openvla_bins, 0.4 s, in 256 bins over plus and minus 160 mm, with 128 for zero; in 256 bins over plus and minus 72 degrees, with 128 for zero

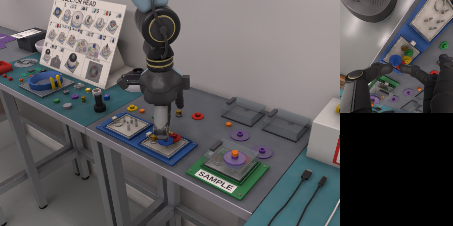R -12 42 860, 5 83 56, 9 -56 82, 15, tips 0 -20 158, 30 112 167, 0 18 160, -30 113 167. Camera 1348, -5 -85 -52

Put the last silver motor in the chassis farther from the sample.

128 122 125 128 128 128 26 128 128 128 128 131 125 128 128 128 128 133 124
